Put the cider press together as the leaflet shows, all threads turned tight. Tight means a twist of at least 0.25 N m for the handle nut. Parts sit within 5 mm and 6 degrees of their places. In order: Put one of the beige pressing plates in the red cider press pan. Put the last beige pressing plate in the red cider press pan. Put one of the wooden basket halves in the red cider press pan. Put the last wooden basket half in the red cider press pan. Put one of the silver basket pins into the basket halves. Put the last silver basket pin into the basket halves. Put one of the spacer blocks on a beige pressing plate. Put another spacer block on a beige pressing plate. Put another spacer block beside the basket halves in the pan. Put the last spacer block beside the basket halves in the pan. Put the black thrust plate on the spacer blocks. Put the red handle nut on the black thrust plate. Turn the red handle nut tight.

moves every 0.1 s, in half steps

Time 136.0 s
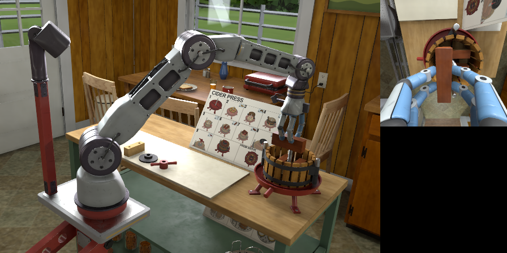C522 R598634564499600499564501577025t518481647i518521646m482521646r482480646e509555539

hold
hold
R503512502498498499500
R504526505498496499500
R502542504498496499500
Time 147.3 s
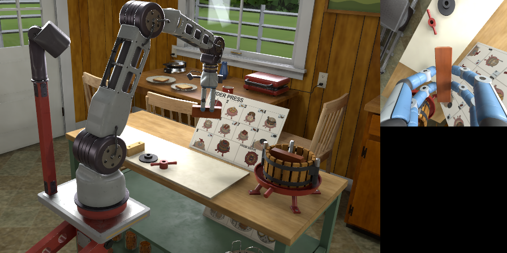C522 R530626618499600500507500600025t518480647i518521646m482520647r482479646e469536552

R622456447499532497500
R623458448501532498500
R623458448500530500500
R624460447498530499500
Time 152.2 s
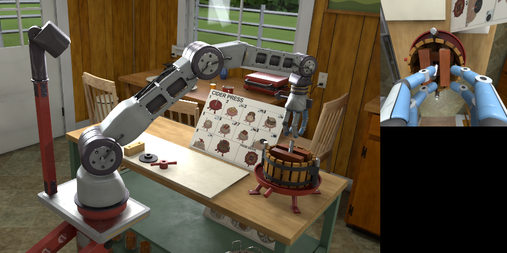C522 R604634577501600498562501579028t518478647i518522646m482521646r482478646e514563546

R389516543
R378532546
R374540548502500501500
R374540548
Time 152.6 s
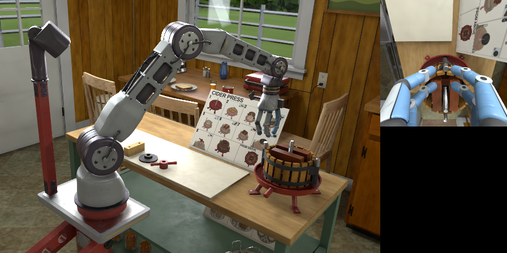C522 R583638586502600498562501579029t518477647i518522646m482522646r482478646e497549548

R376542549502502501500
R374540548
R374540548
R376540546501500503500
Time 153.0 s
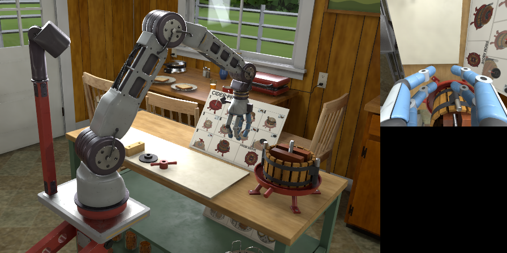C522 R554648597502600499563500578029t518477647i518522646m482522646r482478646e483541550

R377542547
R376540549
R374540548
R374540548502502501500
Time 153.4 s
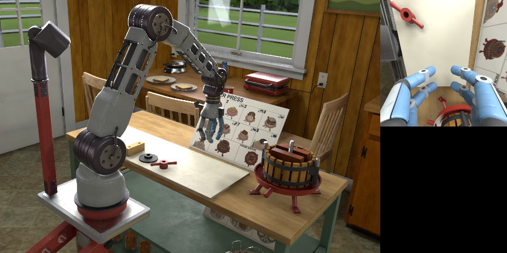C522 R528656607501600499563500578029t518477647i518522646m482522646r482478646e473538553

R376542546
R377540547
R376542546501500503500
R376546546
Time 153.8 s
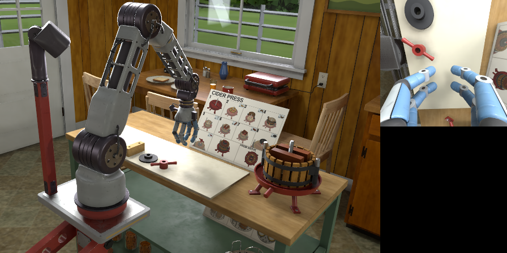C522 R502665617501600499563500577029t518477647i518522646m482522646r482478646e464538559

R376550542
R379552537503500502500
R388556530
R401552525
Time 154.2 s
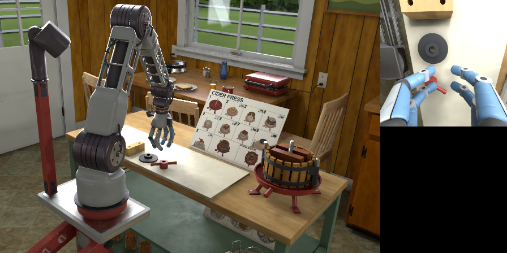C522 R480674625501600500563500577029t518477647i518522646m482522646r482478646e456540568

R427540517
R455524511
R481514504
R493506500
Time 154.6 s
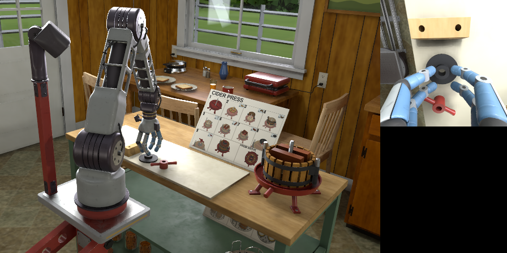C522 R467681628501600500563499577029t518477647i518522646m482522646r482478646e452543573

R500500500
hold
hold
R500502500
R499514497
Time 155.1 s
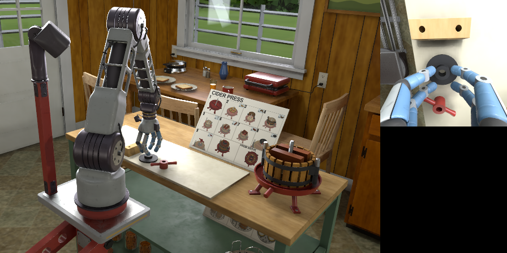C522 R467682628500600500563500577029t518477647i518522646m482522646r482478646e452543573

R499528497
R499530497
R501522498
R500510500
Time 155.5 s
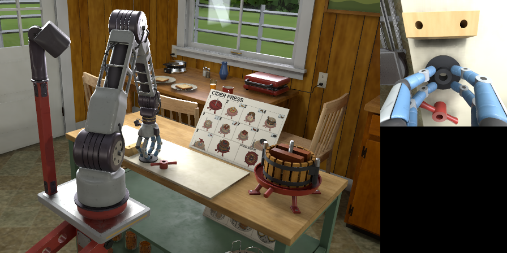C522 R466687627500600500563500577029t518477647i518522646m482522646r482478646e453545577

hold
R500502500
hold
hold
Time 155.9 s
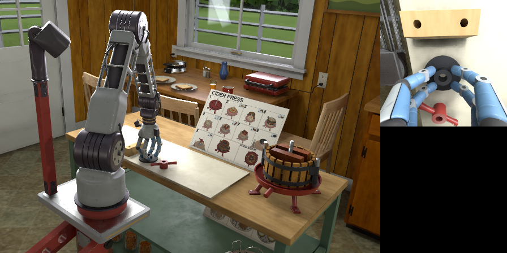C522 R467688628500600500563500577029t518477647i518522646m482522646r482478646e453545577

hold
Rt500503500i500497500m500497500r500502500
Rt500505500i500496500m500496500r500504500
Rt500505500i500496500m500496500
Rt500499500i500496500m500496500r500504500
Ri500496500m500496500r500504500
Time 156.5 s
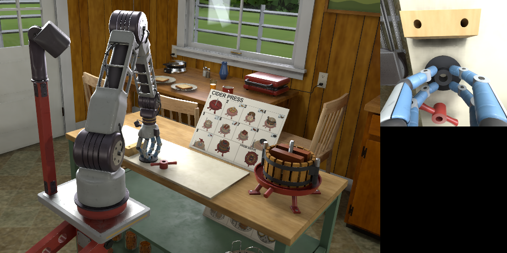C522 R466688628500600500563500577022t518480647i518519647m482518646r482482646e453545577

Ri500501500m500496500r500504500
Ri500501500m500496500r500504500
Rt500501500m500496500r500504500
Rm500496500r500504500
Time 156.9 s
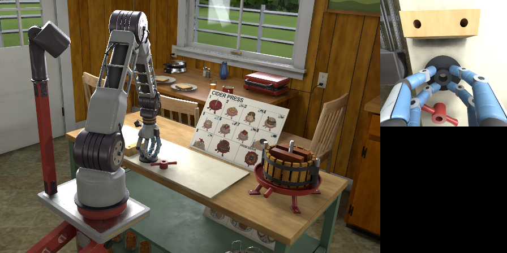C522 R467688628500600500563500577024t518479647i518519647m482514646r482486646e453545577

Rm500496500r500504500
Rm500496500r500504500
Rm500495500r500505500
Rm500495500r500505500
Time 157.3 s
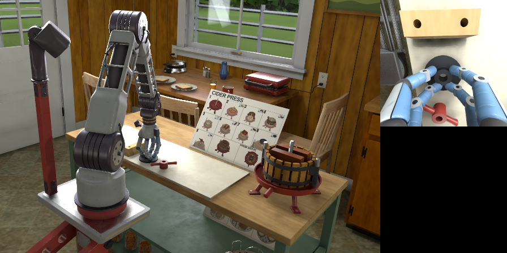C522 R467688627500600500563500577024t518479647i518519647m482509647r482490647e453545577

Rm500495500r500506500
Rt500503499i500496499m500497498r500504498
Rt500507497i500490496m500491495r500509495
Rt500511496i500485494m500486492r500514492
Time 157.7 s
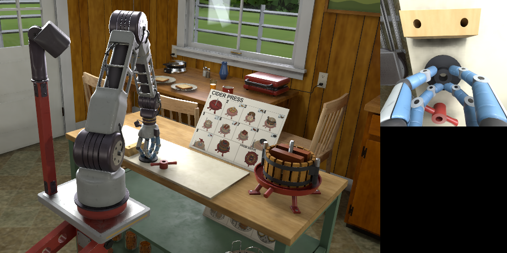C522 R467688628500600500563500577021t518481646i518518646m482505645r482494646e453545577

Rt500508497i500488496m500490495r500510495
Rm500494497r500506497
Rm500494497r500507497
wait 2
R507472497
R519444493
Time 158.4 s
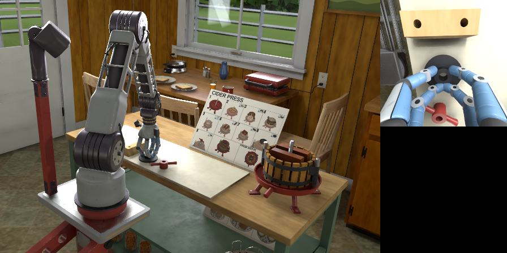C522 R467686627500600500563500577021t519481646i518518646m482502644r482496645e453545576

R552426481
R587426468
R611432457t500509497i500486495m500491496r500509495
R617442454t500510497i500484494m500489495r500511494
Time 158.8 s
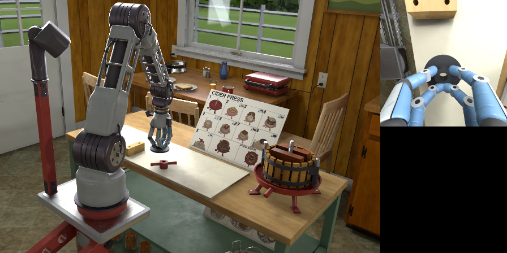C522 R482672621500600501563500577021t519481646i518518646m482502644r482496645e458538563

R622450454t500511497r500512494
R623450453498500499500
R623452453t499511496m500489494
R622450454
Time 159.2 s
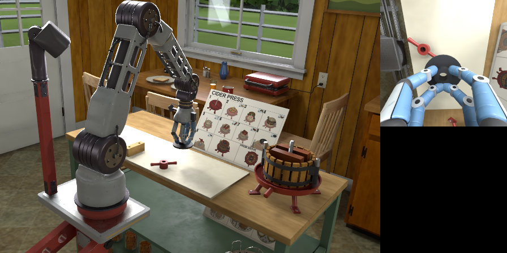C522 R507662611499600500563500577020t519481647i518517646m482502645r482496645e465536554

R622452454
R622452454
R622448454
R622448454
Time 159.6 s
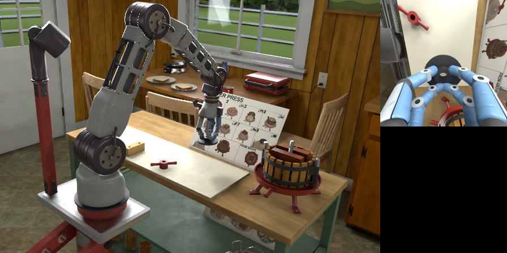C522 R532652602499600500564500577020t519481647i518517646m482502644r482496645e473537549

R622450454
R622454454
R622448454
R620448453
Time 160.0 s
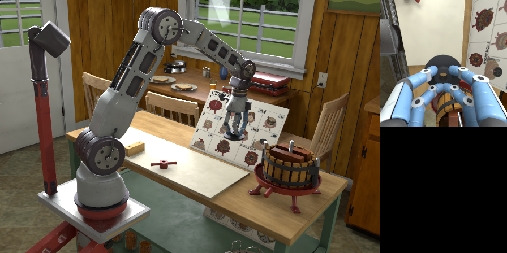C522 R557642592499600500563500577020t519481647i518517646m482502644r482496645e484540546

R620452453
R620454453
R622454454
R618456452498500499500
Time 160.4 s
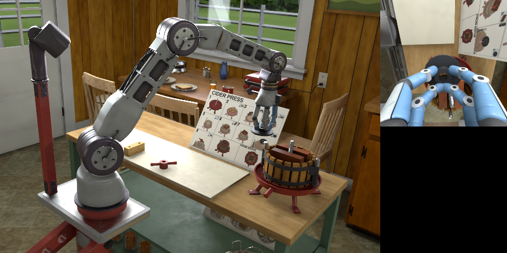C522 R579633583499600500564500577020t519481647i518517646m482502644r482496645e498548545

R611478450
R597498448
R569514459
R541516474
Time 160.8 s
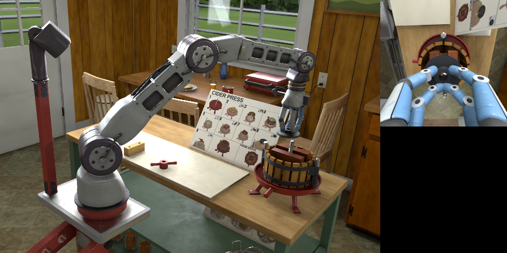C522 R602630572499600500564501577020t519481647i518517646m482502644r482496645e512560543

R516510489
R506508494
hold
R500500500
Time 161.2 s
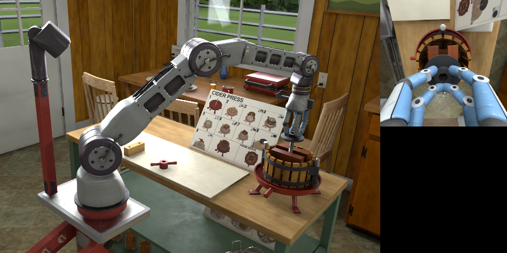C522 R604633570499600500564501577020t519481647i518517646m482502644r482496645e514561542

hold
hold
hold
R501502498
R504506498
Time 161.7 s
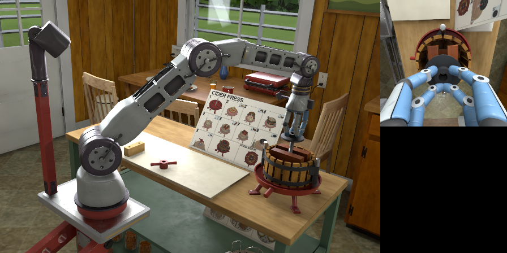C522 R604633570500600500564501577020t519481647i518517646m482502644r482496645e514561542

R503512499
R500514500i501484494
R500516500i501484494
R500518500i501484494
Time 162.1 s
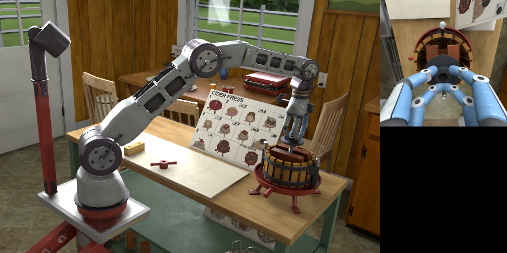C522 R604636570499600500564501577020t519481647i518517646m482502644r482496645e515562542

R500524500i501484494
R500526500i501484494
R500528500i501484494
R500526500i502484494
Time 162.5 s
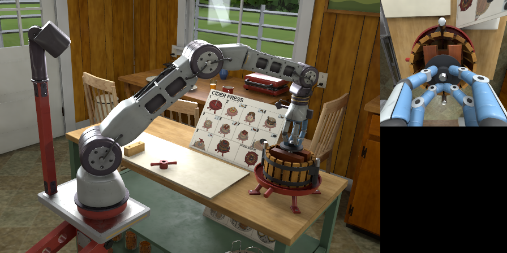C522 R604642570499600500564501577020t519481647i518517646m482502644r482496645e515563543

R500520500i502484494
R500514500i502484494
Ri502484494
R500502500i502484494
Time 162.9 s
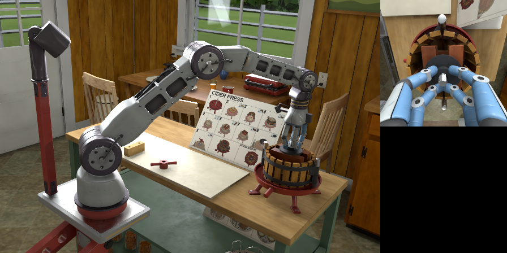C522 R604645570499600500564501577020t519481647i518517646m482502644r482496645e516563543

Ri502484494
Ri502484494
Ri502484494
Ri502484494
Ri502484494
Ri502484494
Rt499508497i501488496m500492496r500509496
Rt500503499i500496499m500497499r500503499
R500496500t500499500i500501500m500501500r500499500
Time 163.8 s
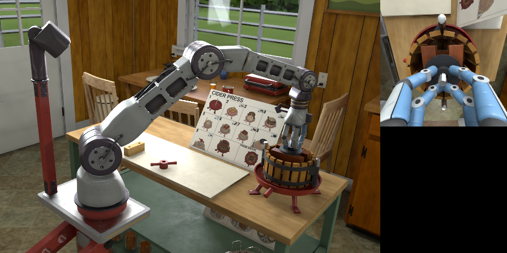C522 R604645570499600500564501577021t519481647i518518647m482502645r482496645e516564543

hold
Rt500499500m500501500r500499500
Ri500500499m500501500r500499500
Rt500497500i500502500m500504500r500496500
Rt500494499i500506499m500512500r500488500
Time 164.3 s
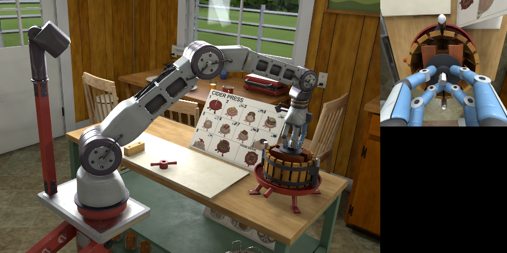C522 R605645570500600500564501577026t519478647i518520646m482505645r482494645e516563543

Rt500495500i500506500m500517501r500483501
Rt500499500i500503500m500515502
R500496500
R500472500t500502500i500498501
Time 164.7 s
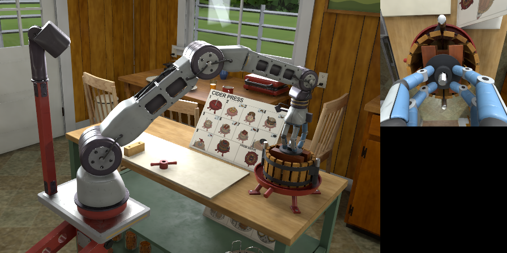C522 R604645570499600500564501577034t519475647i518525646m482521646r482478646e516563543

R497444501t500502500
R483428504t500502500i500498500
R464436512499496502500
R428468523499490502500r500501500
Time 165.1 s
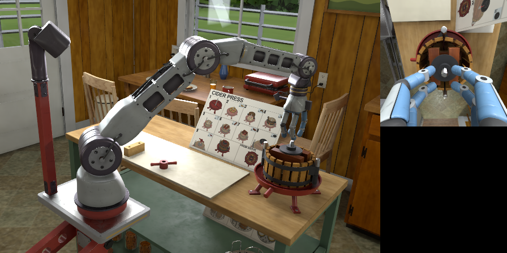C522 R601632571499600499563501578030t519477647i518523647m482522647r482477646e512559542

R397508534500484500500
R378536538500476500500
R377550540500470500500
R378554538500468500500
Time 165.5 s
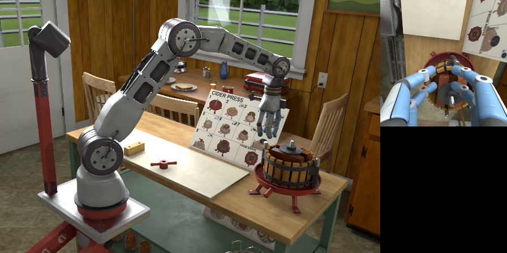C522 R581636578500600499552501585030t519477647i518523647m482522647r482478646e495546543

R377552540500466500500
R377554540500466500500
R377554540502466501500
R378552538502466501500
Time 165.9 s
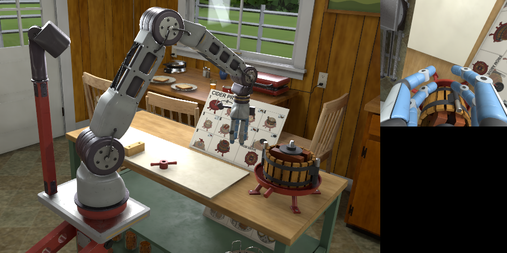C522 R553649587501600499527500596030t519477647i518523647m482522647r482478646e482539545

R377552540499466502500
R377554540499466502500
R377554540502466501500
R378554538502466501500
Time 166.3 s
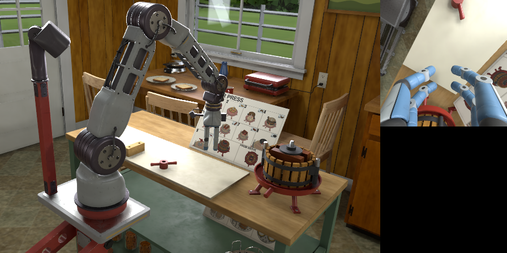C522 R527660596501600499503501600030t519477647i518523647m482522647r482478646e472536548

R377552540502468501500
R377554540502470501500
R378554538501472503500
R386554534501478503500
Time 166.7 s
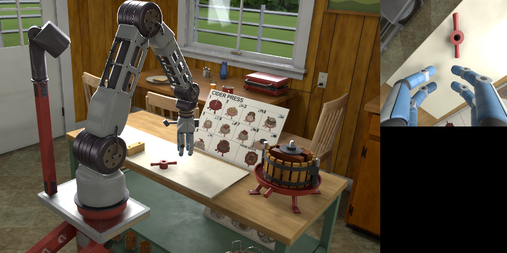C522 R502671604501600500481500598030t519477647i518523647m482522647r482478646e465536555

R399550528502488501500
R424540518502496501500
R452528512
R477512507
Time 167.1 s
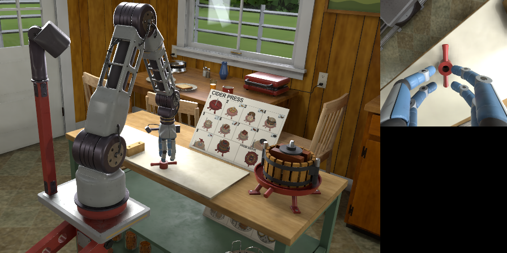C522 R487679608500600500475500597030t519477647i518523647m482522647r482478646e461538562

R492504502
R498500499500500500500
R500500500
hold
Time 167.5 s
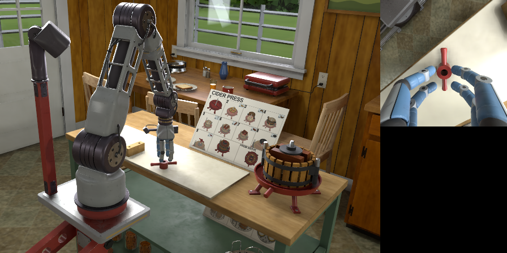C522 R485680609500600500475500597030t519477647i518523647m482522647r482478646e461538562

hold
hold
R499520502
R498536503
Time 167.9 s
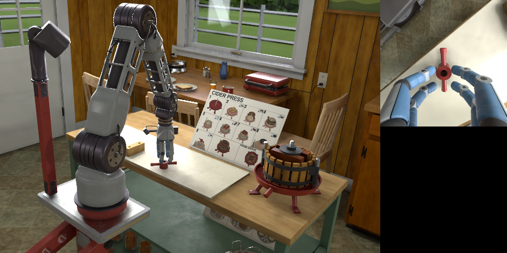C522 R484682609500600500475500597030t519477647i518523647m482522647r482478646e461539563

R499540502499502502500
R500526500
R500514500
R500504500
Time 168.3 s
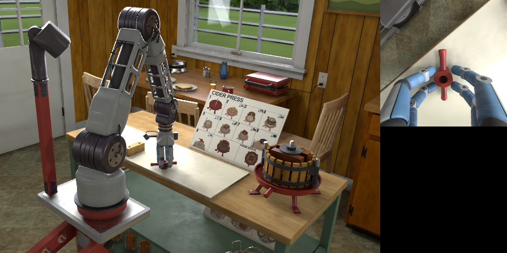C522 R484687609500600500476500597030t519477647i518523647m482522647r482478646e463542568

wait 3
Rt500504500i500496500m500497500r500503500
Rt500505500i500495500m500495500r500504500
Rt500505500i500495500m500495500r500504500
Ri500495500m500495500r500504500
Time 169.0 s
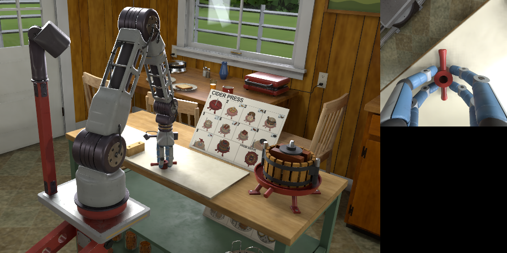C522 R484687609500600500476500597022t519481647i518519647m482518647r482482646e463542568

Rt499500500i500499500m500495500r500504500
Rm500495500r500504500
Rm500495500r500504500
Rm500495500r500504500
Rm500495500r500504501
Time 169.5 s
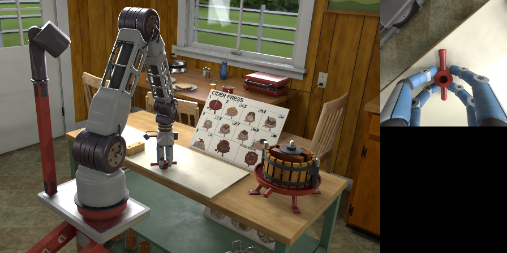C522 R484687609500600500476500597023t518480647i518519647m482512647r482487647e463542568

Rt500502499i500498499m500498499r500501500
Rt500507498i500490497m500491496r500508497
Rt500513495i500483493m500484492r500515492
Rt500515494i500479491m500480490r500520490
Ri500480492
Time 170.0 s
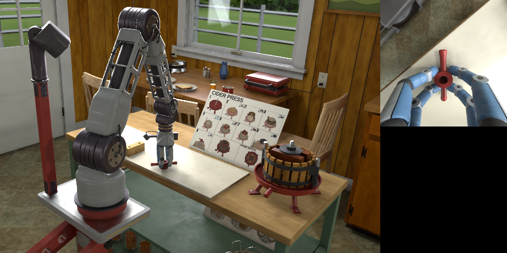C522 R484687609500600500476500597017t518483646i518516646m482511646r482488646e463542568

Rt500511496i500484494m500483492r500516493
Rt500508497i500488495m500486494r500513494
Ri500488496
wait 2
R506474499
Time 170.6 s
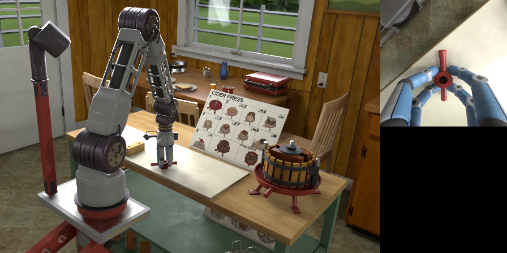C522 R484687609500600500476500597017t519483646i518516646m482511646r482488646e463542568

R515448495500498500500
R547428485501496498500t499509497i500486495m500485494r500514494
R580426475500492500500
R604430467500486500500t499510496i500484494m500483492r500516492
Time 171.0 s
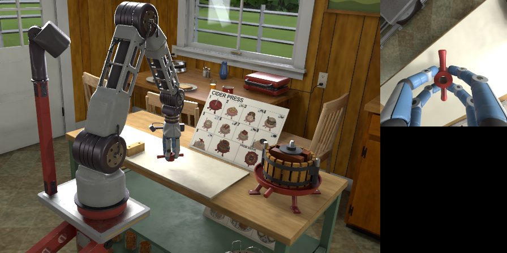C522 R493675606500600500473500596017t519483646i518516646m482511646r482488646e463537557

R615440464500482500500t500512495i500483493m500481491r500518491
R619448462498480499500t500513495i500482492m500480490r500519490
R619450462498480499500
R618448464498478499500m500481491r500518492
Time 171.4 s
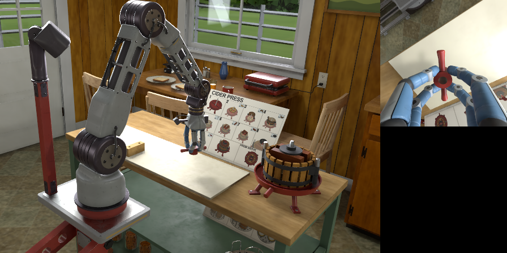C522 R517663598499600500461499592013t519485645i518515646m482511646r482488646e469535549

R618448464498478499500
R616448463498478499500
R616448463498480499500
R618448464498480499500
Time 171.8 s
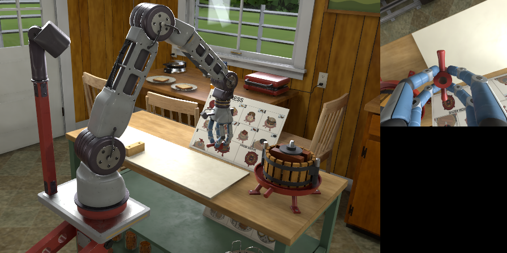C522 R541653590499600500447500585013t520485645i518514646m482510646r482488646e477537545

R618450464498480499500
R616448463500478500500
R615448464500478500500
R615450464498480499500
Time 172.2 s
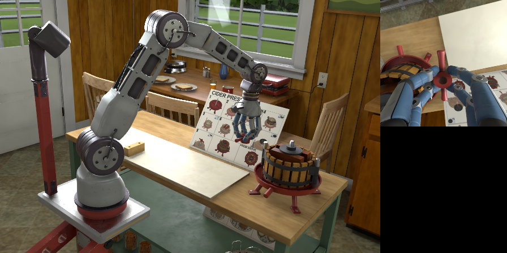C522 R565642583498600499434499575013t520485645i518514646m482510646r482488646e489542544

R616450463499480497500
R616448463499482497500
R615450464498484499500
R607462466500490500500
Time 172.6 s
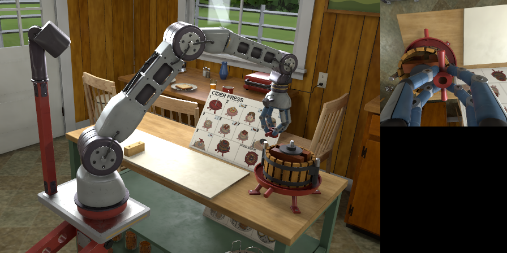C522 R589632575499600499425500566013t520485645i518514646m482510646r482488646e503551543

R595478470500494500500
R562498480
R531516492
R512514496
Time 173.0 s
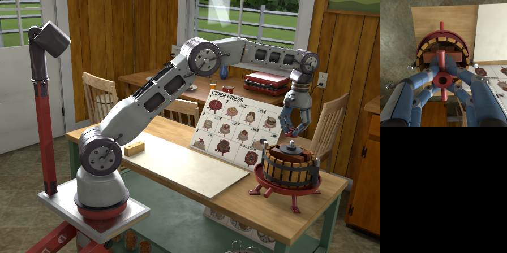C522 R603630570498600499423499564013t520485645i518514646m482510646r482488646e514561543

hold
hold
hold
hold
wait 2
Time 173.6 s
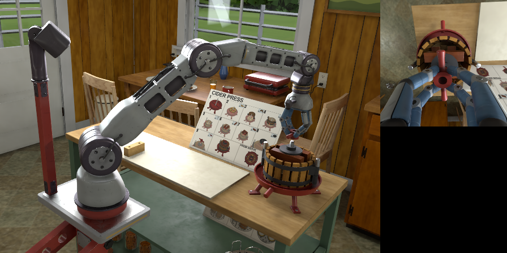C522 R604632570499600499423500564013t520485645i518514646m482510646r482488646e515562543

R498506503501502498500
R495510504502504497500
R496512502502502497500
R498510499
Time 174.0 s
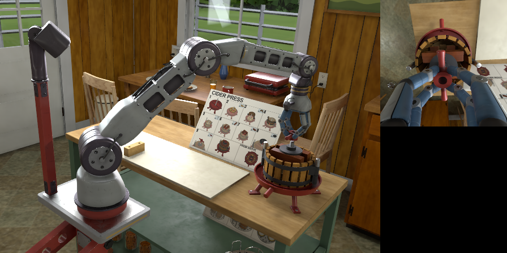C522 R603633571501600500424501565013t520485645i518514646m482510646r482488646e513560543

R500510500
R500506500500504500500
R500502500500528500500
R500500500500556500500
